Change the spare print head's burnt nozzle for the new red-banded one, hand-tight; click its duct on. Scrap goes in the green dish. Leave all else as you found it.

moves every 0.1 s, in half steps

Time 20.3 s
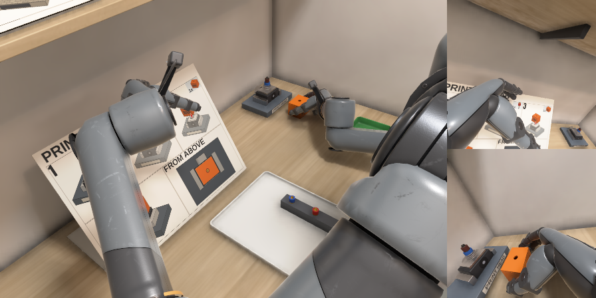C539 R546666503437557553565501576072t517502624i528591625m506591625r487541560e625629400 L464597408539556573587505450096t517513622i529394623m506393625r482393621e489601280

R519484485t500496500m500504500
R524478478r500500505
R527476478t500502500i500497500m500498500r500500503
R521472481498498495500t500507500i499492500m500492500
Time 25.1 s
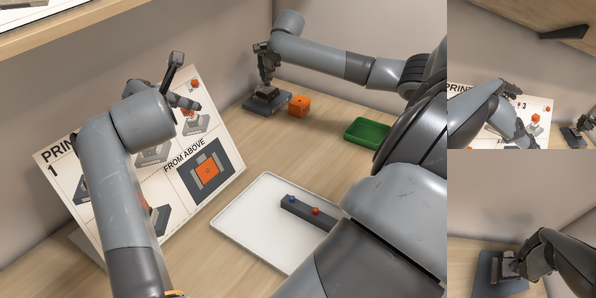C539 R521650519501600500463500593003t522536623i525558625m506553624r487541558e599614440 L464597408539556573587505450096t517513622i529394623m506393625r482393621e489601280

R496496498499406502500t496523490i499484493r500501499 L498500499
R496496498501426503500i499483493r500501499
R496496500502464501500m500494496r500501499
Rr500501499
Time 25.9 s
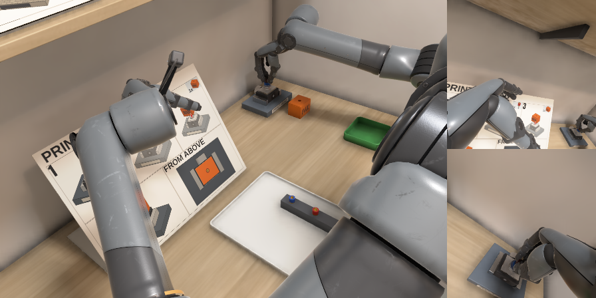C539 R521650519500600501427499568002t518536623i524557625m506552623r486543556e607611445 L464597408539556573587505450096t517513622i529394623m506393625r482393621e489601280

hold
hold
R496498498498508499500t499514495i499491497m500496498
R494496499498520499500t500503500i500498500m500499500
R496496500498556499500t500499500i500501500m500501500
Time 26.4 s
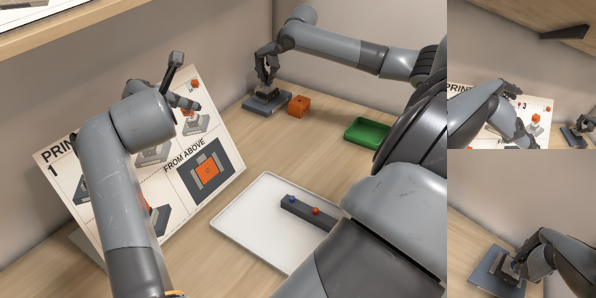C539 R521650519500600500431500573004t518535623i524558625m506552623r486543556e606612444 L464597408539556573587505450096t517513622i529394623m506393625r482393621e489601280

R496498498500590500500t500499500i500502500m500502500
R496498498500606500500t500499499i500502499m500502499
R496500500500610500500t500506499i500496499m500499500r500498510
R497500501501612498500t501515495i499491497m500493497r500498508
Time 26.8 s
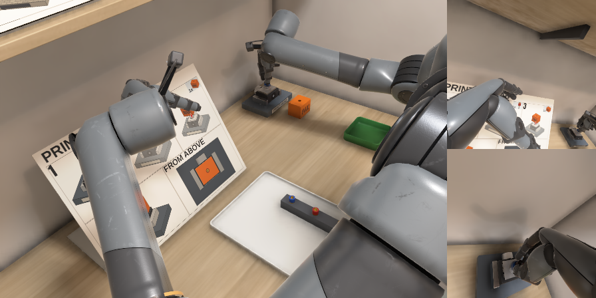C539 R521649519499600499495501600008t517533623i525559624m506557624r487542558e593614439 L464597408539556573587505451096t517513622i529394623m506393625r482393621e489601280

R500500500502604496500t502524492i499487496m500487495r500499504
R501500498502566496500t503526490i499488496m500485493r500500497
Ri499489496r500500497
R501500498m500485492r500500497 L502500501
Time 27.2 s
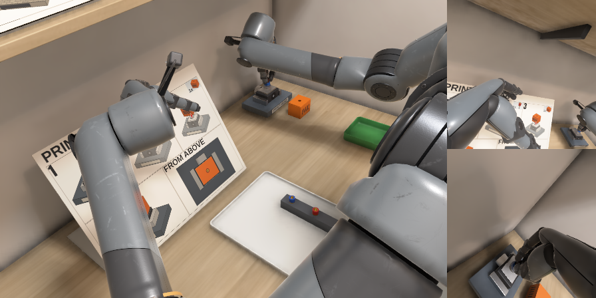C539 R520649519500600500542500591004t517536623i524555624m506556625r487541561e579609438 L463597408539556573587505451096t517513622i529394623m506393625r482393621e489601280

Rr500500497
hold
R501500498500496500500t503522492i499490496m500486493r500501498
R501500498500476500500t503517494i499493497m500488494r500501498
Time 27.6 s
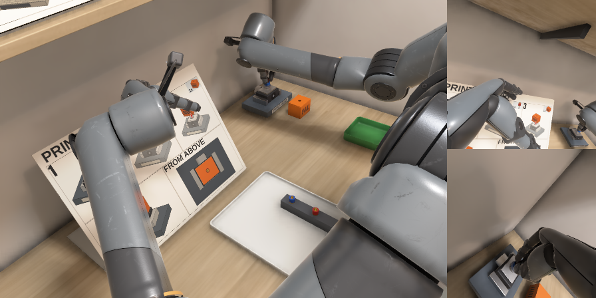C539 R520649519500600500542500591004t517536623i524555624m506556625r487541558e579609438 L464597408539556573587505450096t517513622i529394623m506393625r482393621e489601280

R501500498500452500500e549520504
R501500498500430500500t502518493i499492496r500501499
R501500498499416502500
R500500500499408502500i499491497
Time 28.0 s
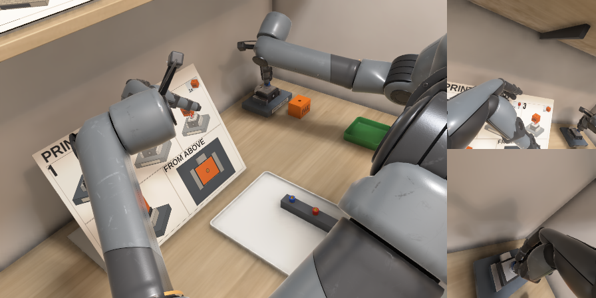C539 R521649519500600500495500600004t518536623i524556624m506556625r487542557e593614439 L464597408539556573587505450096t517513622i529394623m506393625r482393621e489601280

R500500500500406500500t501520492i499490496m500487493r500501500
R500498500500406500500t502523491i499489496m500486492 L498500499
R502498501499414502500t502524490i499488495 L498500499
R500498500499446502500
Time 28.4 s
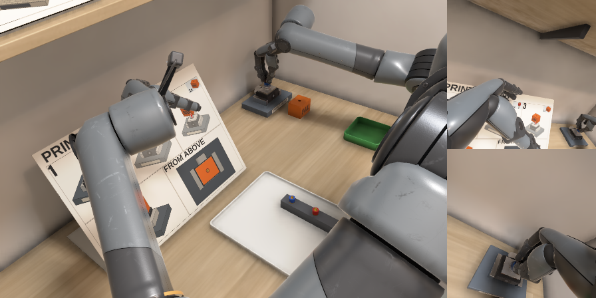C539 R521649519501600500433500574004t518536623i524556624m506555625r486543557e605613443 L464597408539556573587505450096t517513622i529394623m506393625r482393621e489601280

R500498500499480502500
Rt501521492i499490496m500487493
Rt500517494i499492497m500489494
R500498500500502500500t500513496i500494498m500492496
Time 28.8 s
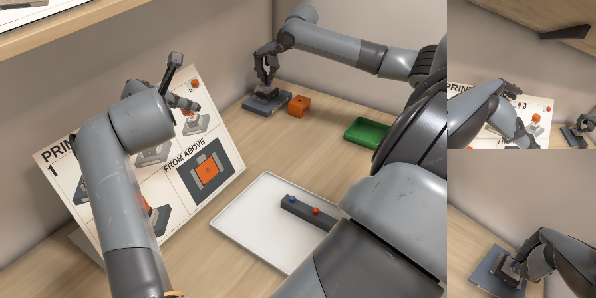C539 R521649519500600500427500568004t518535623i524556624m506555625r486543557e606612444 L464597408539556573587505450096t517513622i529394623m506393625r482393621e489601280

R500498500500506500500t500505499i500498500m500497499
R500498500500518500500t501500500i500501500m500501500
R498500499500552500500t500499500e479512485
R500502500500588500500t500499499i500502499m500502499 L500500500
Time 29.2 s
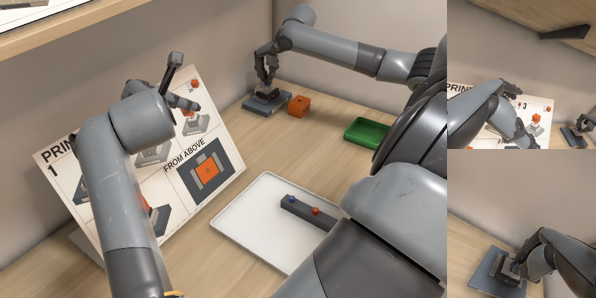C539 R521649519500600500441500580007t518533624i524557624m506557625r486543557e604613443 L464597408539556573587505450096t517513622i529394623m506393625r482393621e489601280

R499502502501606498500t500498500i500502500m500502500 L500500500
R499500502499610497500t499504499i500499500m500497499r500497510
R497500501501610498500t500513497i500495499m500493498r500497508
R500500500501602498500t501521493i499490497m500489495r500499504
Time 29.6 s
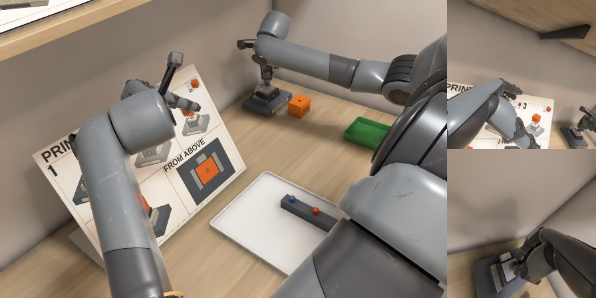C539 R521649519499600499516501599007t517534623i524557624m506557625r487540564e587613438 L464597408539556573587505450096t517513622i529394623m506393625r482393621e489601280

R501500498502564496500t503527489i499488495m500487493r500500497
R500500500502524496500r500500497
Rr500500497
Rt503521492i499491497m500488495r500500497
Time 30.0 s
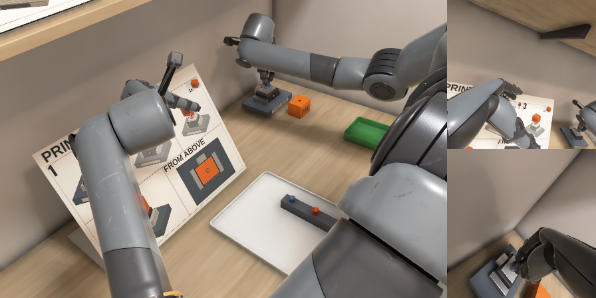C539 R520649519500600500543500590004t517536623i524556624m506557624r487540561e579609438 L464597408539556573587505450096t517513622i529394623m506393625r482393621e489601280

R502500501500498500500t503517494i499494498m500490496
R502500501500494500500r500501498
R500500500500476500500r500501498e530514504
R500500500499454502500m500491495
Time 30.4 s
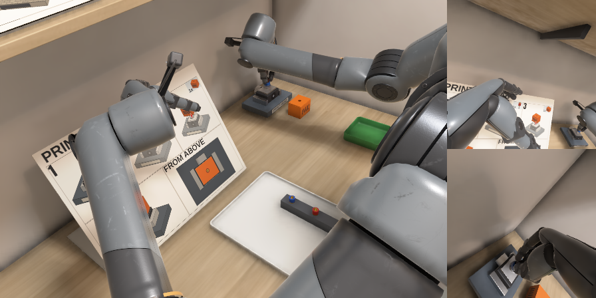C539 R521649519501600501536499593004t518536623i524556624m506556625r487541558e581610438 L464597408539556573587505450096t517513622i529394623m506393625r482393621e489601280

R502500501499430502500t502518493i499492497m500490495r500501499
R500500500500414500500
R501498498500408500500t502521492i499491497m500490495r500501499
R500498500499406502500t502523491i499490496m500488494
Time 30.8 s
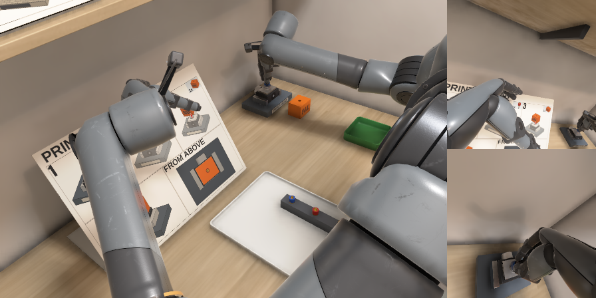C539 R521649519501600500478500598004t518536623i524557624m506556625r486542557e596615439 L464597408539556573587505450096t517513622i529394623m506393625r482393621e489602280

R502500501499406502500t502524490i499489495e565486530
R502498501499412502500
R502498501500444500500
hold
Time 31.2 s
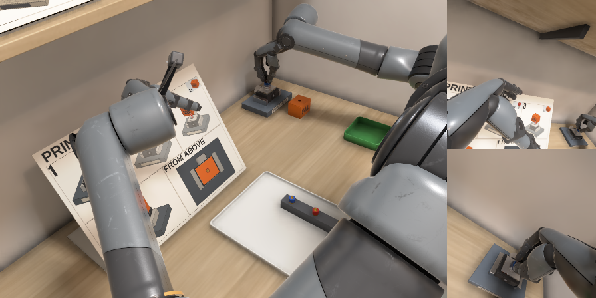C539 R521649519500600500428500569004t518536623i524556624m506556625r486543556e606612445 L464597408539556573587505450096t517513622i529394623m506393625r482393621e489601280

R499498502
Rt501521492i499491497m500489494
Rt500513495i500495498m500493496
R499498502499506502500t500505499i500498500m500498499 L500500500
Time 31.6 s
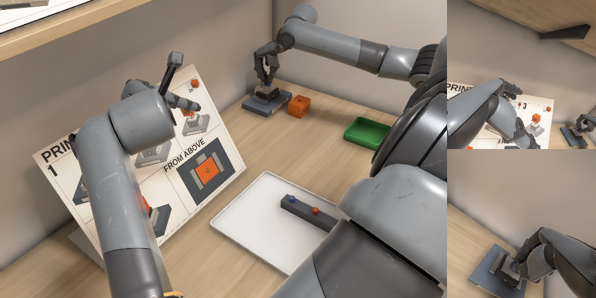C539 R521649519501600500427500568004t518536623i524556624m506556625r486543556e607612445 L464597408539556573587505450096t517513622i529394623m506393625r482393621e489601280

R499498502499518502500t500499500i500501500m500501500
R500500500500554500500 L500500500
R500502500501588498500t500499500i500502500m500502500
R499502502501606498500t500499500i500502500m500503500
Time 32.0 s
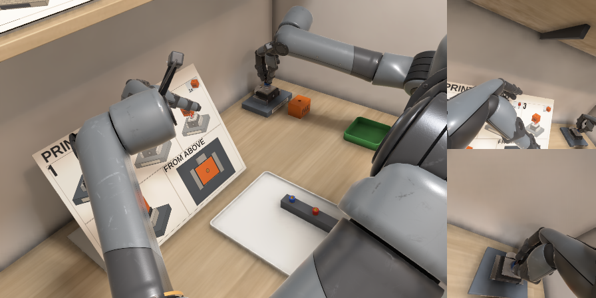C539 R521649519500600500457500590008t518533624i525558624m506558625r486543556e601614441 L464597408539556573587505450096t517513622i529394623m506393625r482393621e489601280

R497500501501610498500t499504499i500499500m500498499r500498511
R497500501501610498500t500513497i500495499m500493498r500498509
R498500499501602498500t501521493i499491497m500489496r500499504
R498500499501564498500t503527489i499489495m500488494r500500497
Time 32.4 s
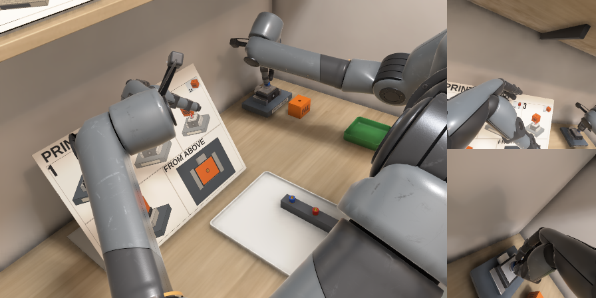C539 R521649519499600500534500594005t516535624i524557624m506556624r487541564e582611438 L464597408539556573587505450096t517513622i529394623m506393625r482393621e489601280

Rr500500497 L500500500
Ri499489496m500487494r500500497
R500500500t504525490r500500497
Rt504522492i499491497m500489495
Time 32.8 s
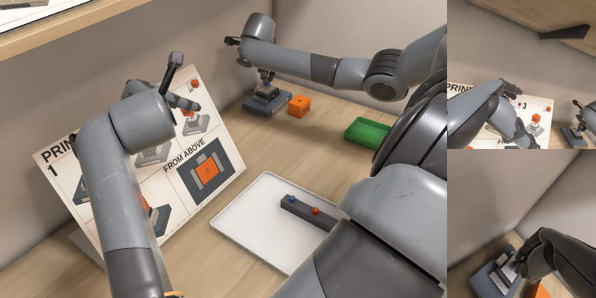C539 R521649519500600500543500590004t516536623i524557624m506556625r487541560e579609438 L464597408539556573587505450096t517513622i529394623m506393625r482393621e489601280

R500500500500494500500t503517494i499493498m500491496r500501497
R500500500500476500500
R500500500500454500500t503519493i499492497m500490495e549520504
R500500500500430500500t503521492i499490496m500489495r500501499
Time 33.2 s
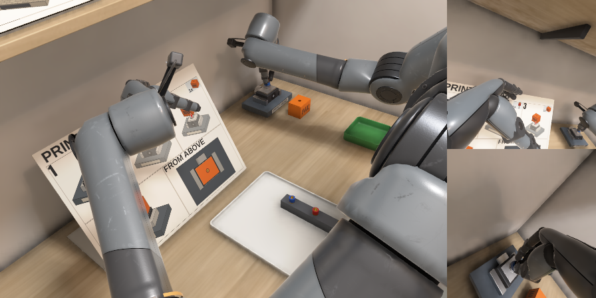C539 R521649519500600500526500596004t517536623i524557624m506556625r487542557e584612438 L464597408539556573587505450096t517513622i529394623m506393625r482393621e489601280

R500500500500414500500t503519493i499491496m500490495
R500500500499408502500t503521491i499491496m500489494
R502500501499406502500t503524490i499489496m500488494
R502500501499406502500t503525490
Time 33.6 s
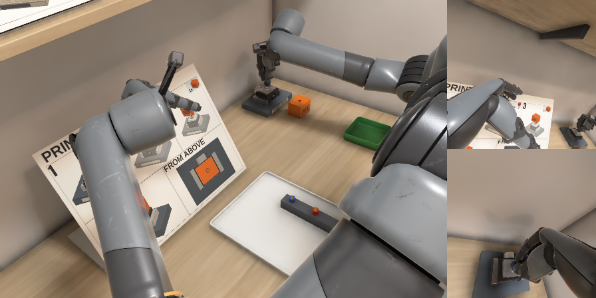C539 R521649519500600500461500592004t517536623i524557624m506556624r486542556e600615440 L464597408539556573587505450096t517513622i529394623m506393625r482393621e489601280

R500498500500412500500m500488494
R500498500500444500500
R499500502499480502500
hold
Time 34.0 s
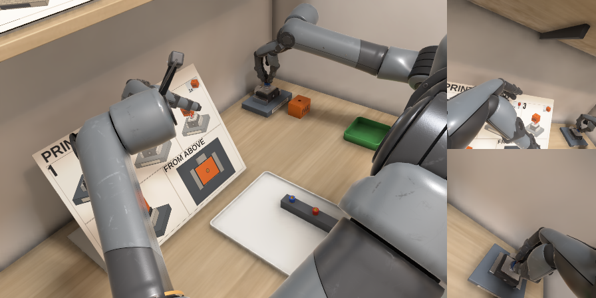C539 R521649519500600500427500568004t517536623i524557624m506555624r486542556e606612444 L464597408539556573587505450096t517513622i529394623m506393625r482393621e489601280

hold
R499500502500500500500t502519493i499492497m500491496
R499500502500506500500t501507498i500497499m500497499
R497500501500534500500t500499500i500501500m500501500
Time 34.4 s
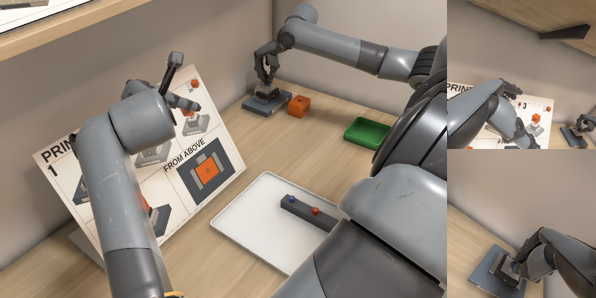C539 R521649519500600500428500569005t517535624i524557624m506556625r486542556e606612444 L464597408539556573587505450096t517513622i529394623m506393625r482393621e489601280

R497500501498566499500t500499500i500501500m500502500
R498500499498582499500t500499500i500502500m500502500
R500500500500586500500t500499500i500503500m500502500e449506481
R500502500501586498500t500495500i501506500m500507500r500499502
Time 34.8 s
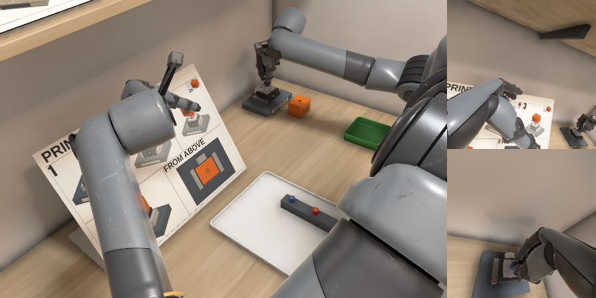C539 R521649519499600499474500597010t517533624i525559624m506559625r486542556e597615439 L464597408539556573587505450096t517513622i529394623m506393625r482393621e489601280

R500502500501578498500i501506500m500508499r500499505
R498500499501550498500m500505499r500499505
Rm500502500r500499506
Rr500499505
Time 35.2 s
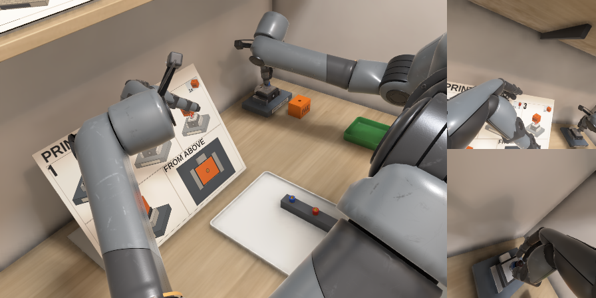C539 R520649519500600500511500599020t517528624i525565624m506565624r487541562e588613438 L463597408539556573587505451096t517513622i529394623m506393625r482393621e489601280

Rr500499504
R502500501r500500503
R503500504
R503502508
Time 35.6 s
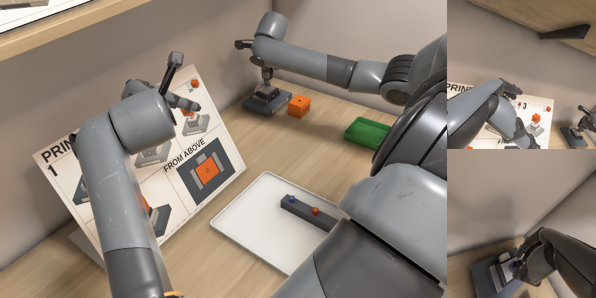C539 R521649519500600500511500599021t517528624i525565624m506565625r487540566e588613438 L464597408539556573587505450096t517513622i529394623m506393625r482393621e489601280

R504502509
R504500509
R506502510t500501499
R507502508
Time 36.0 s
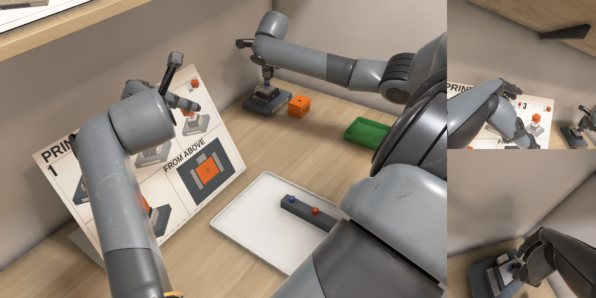C539 R522650521500600500511500599023t517525624i525565624m506565625r487540567e588613439 L464597408539556573587505450096t517513622i529394623m506393625r482393621e489601280

R508500506t499504499
R508500506t499505499
R510500507t499506499
R510500507t500508499
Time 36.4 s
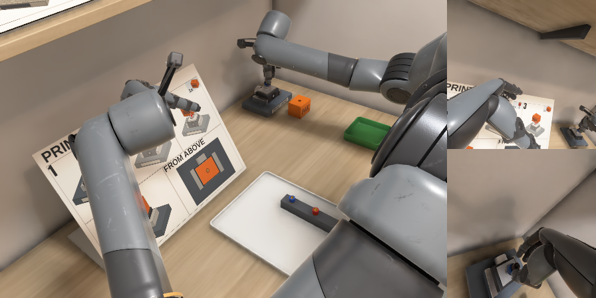C539 R523650522500600500511500599025t516524624i525565624m506565625r487540567e589613439 L464597408539556573587505450096t517513622i529394623m506393625r482393621e489601280

R507500508
R504500509t501508499 L501500503
R504500511t502508499
R500500509 L500500500
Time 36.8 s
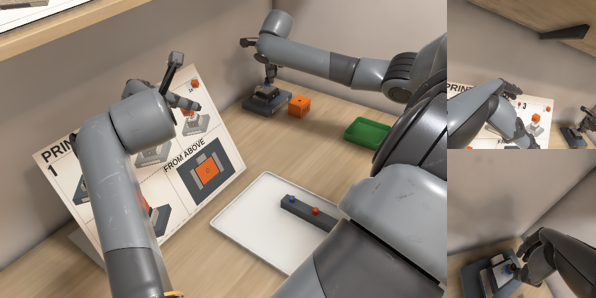C539 R524650523500600500511500599020t515529624i525565624m506565625r487540567e590613439 L464597408539556573587505450096t517513622i529394623m506393625r482393621e489601280

R498498508t503506499
R498498508t503504499 L498500499
R498498508
R496500507t503500500
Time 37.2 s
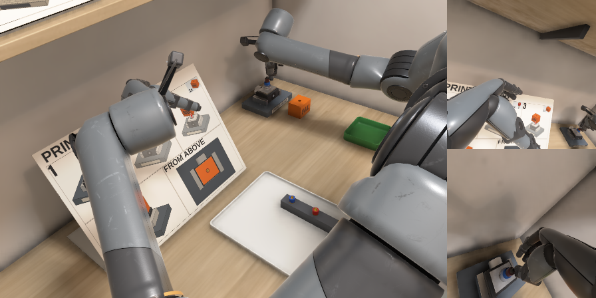C539 R525649525500600500511500599015t516534623i525565624m506565625r487540567e589612440 L464597408539556573587505450096t517513622i529394623m506393625r482393621e489601280

R496500507
R495500506t502497501
R493500505t502496501
R491500504t501495501
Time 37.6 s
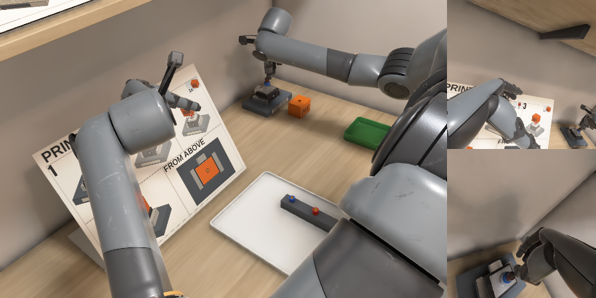C539 R524649527500600500511500599016t518533623i525565624m506565625r487540567e588611441 L464597408539556573587505450096t517513622i529394623m506393625r482393621e489601280

R492500503t501495501
R491502500t501495501
R490502497t500494501
R488502496
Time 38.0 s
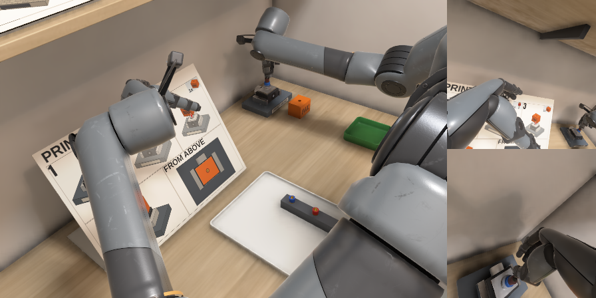C539 R522649527500600500511500599017t518532623i525565624m506565625r487540567e586610442 L464597408539556573587505450096t517513622i529394623m506393625r482393621e489601280

R489500495t500493501
R490502493t500493501
R493502492t500493501
R496502491t499492501
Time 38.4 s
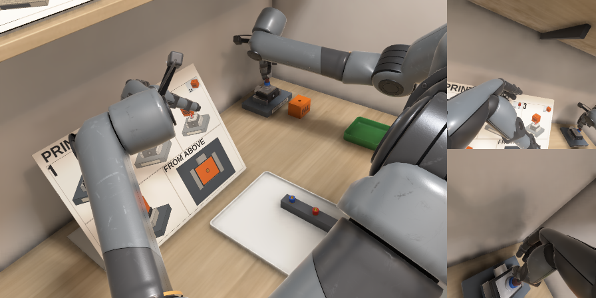C539 R520649527500600500511500599018t518531623i525565624m506565625r487540567e585609442 L464597408539556573587505450096t517513622i529394623m506393625r482393621e489601280

R496502489
R501502489t498492501
R503502490t497493501 L502500501
R504502491
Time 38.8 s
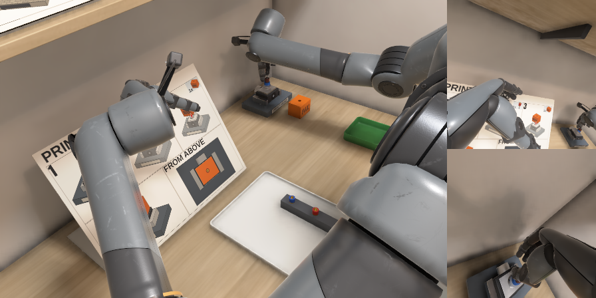C539 R519649525500600500511500599022t519527624i525565624m506565625r487540567e585610441 L463597408539556573587505451096t517513622i529394623m506393625r482393621e489601280

R504500491t496496501
R506500492
R505502494t496498500
R505502494t496500500
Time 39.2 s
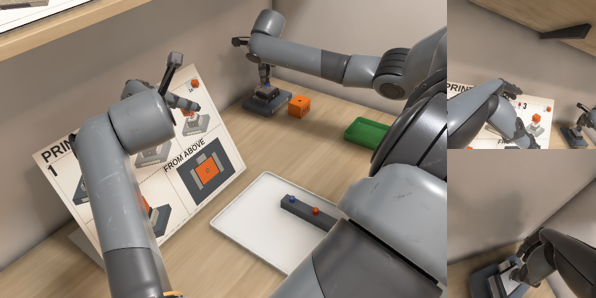C539 R519649524500600500511500599025t518524624i525565624m506565625r487540567e585610440 L464597408539556573587505451096t517513622i529394623m506393625r482393621e489601280

R508502493
R510500494t496502499
R509500496t497503499
R511502496t497504499
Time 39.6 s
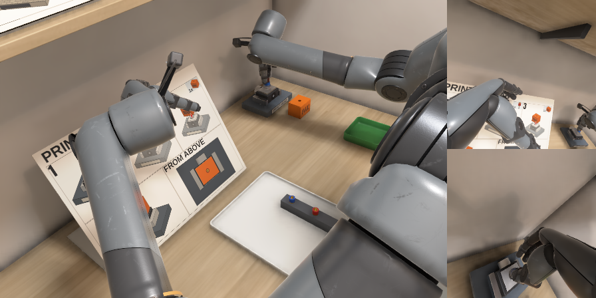C539 R519649522500600500511500599025t516524624i525565624m506565625r487540567e586611439 L464597408539556573587505450096t517513622i529394623m506393625r482393621e489601280

R511500496t497505499
R510500498t498505499
R511500501t499506499
R511500501t499507499
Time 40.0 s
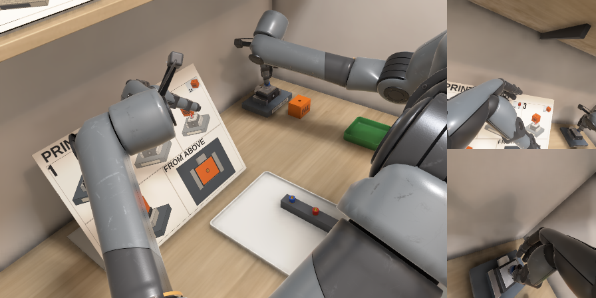C539 R521649521500600500511500599024t515525624i525565624m506565625r487540567e587612439 L464597408539556573587505450096t517513622i529394623m506393625r482393621e489601280

Rt500507499 L501498498
R510500503t500508499
R511500505 L500500500
R510500507t501508498
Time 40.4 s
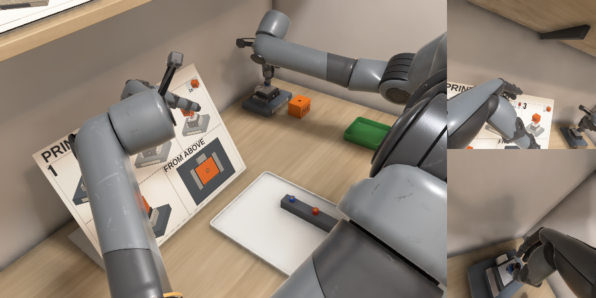C539 R522649521500600500511500599023t515526624i525565624m506565625r487540567e588613439 L464597408539556573587505450096t517513622i529394623m506393625r482393621e489601280

R510500507t502508498
R509500509t502509498
R506500510t503509498
R505498509
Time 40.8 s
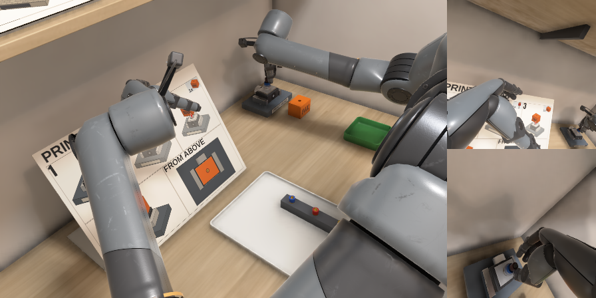C539 R524649522500600500511500599021t514528624i525565624m506565625r487540567e589613439 L464597408539556573587505450096t517513622i529394623m506393625r482393621e489601280

R504498511t504508498
R502498510
R500498509t504506499
R500498509t504504500
